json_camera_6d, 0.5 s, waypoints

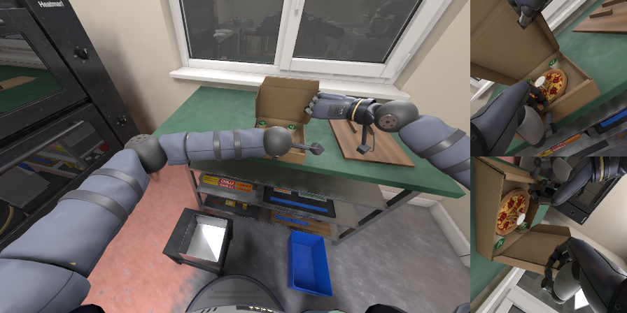R 276 -181 543, 5 -55 84, -99 5 10, 0, tips 18 37 106, 20 51 108, 6 45 63, -10 43 56, -22 42 50. L 150 -13 589, 6 54 84, -25 82 -51, 1, tips 18 -35 106, 19 -56 108, 6 -45 63, -10 -43 56, -22 -42 51. Base. Head 0 46. Camera 443, 0 -70 -72
{"right": {"position": [0.276, -0.181, 0.543], "rotation": [0.094, 0.836, 0.540, -0.994, 0.050, 0.096], "gripper": 0.000, "thumb": [0.018, 0.037, 0.106], "index": [0.020, 0.051, 0.108], "middle": [0.006, 0.045, 0.063], "ring": [-0.010, 0.043, 0.056], "little": [-0.022, 0.042, 0.050]}, "left": {"position": [0.150, -0.013, 0.589], "rotation": [0.967, 0.177, -0.181, -0.246, 0.822, -0.513], "gripper": 0.001, "thumb": [0.018, -0.035, 0.106], "index": [0.019, -0.056, 0.108], "middle": [0.006, -0.045, 0.063], "ring": [-0.010, -0.043, 0.056], "little": [-0.022, -0.042, 0.051]}, "base": [0.000, 0.000, 0.000], "head": [0.000, 0.800]}

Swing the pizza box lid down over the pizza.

{"right": {"position": [0.225, -0.195, 0.558], "rotation": [0.094, 0.836, 0.541, -0.994, 0.050, 0.094], "gripper": 0.000, "thumb": [0.019, 0.047, 0.100], "index": [0.021, 0.041, 0.101], "middle": [0.006, 0.044, 0.063], "ring": [-0.010, 0.043, 0.056], "little": [-0.021, 0.042, 0.050]}, "left": {"position": [0.106, -0.019, 0.597], "rotation": [0.984, 0.120, -0.128, -0.170, 0.834, -0.525], "gripper": 0.000, "thumb": [0.020, -0.042, 0.103], "index": [0.020, -0.048, 0.103], "middle": [0.006, -0.045, 0.063], "ring": [-0.010, -0.043, 0.056], "little": [-0.021, -0.041, 0.052]}, "base": [0.000, 0.000, -0.085], "head": [0.000, 0.800]}
